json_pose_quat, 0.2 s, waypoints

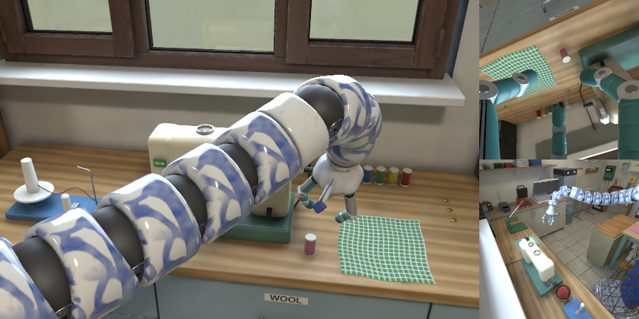R 899 -200 263, 23 35 -91, 5 93 37, 56, tips 0 -36 147, 31 18 147, -31 18 147. Camera 293 -733 796, 51 71 -48, 81 -59 -1
{"arm": {"position": [0.899, -0.200, 0.263], "rotation": [0.109, 0.049, 0.976, 0.184], "gripper": 0.056, "thumb": [0.000, -0.036, 0.147], "index": [0.031, 0.018, 0.147], "middle": [-0.031, 0.018, 0.147]}}

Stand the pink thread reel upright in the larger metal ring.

{"arm": {"position": [0.920, -0.153, 0.218], "rotation": [0.132, 0.064, 0.975, 0.165], "gripper": 0.057, "thumb": [0.000, -0.037, 0.147]}}
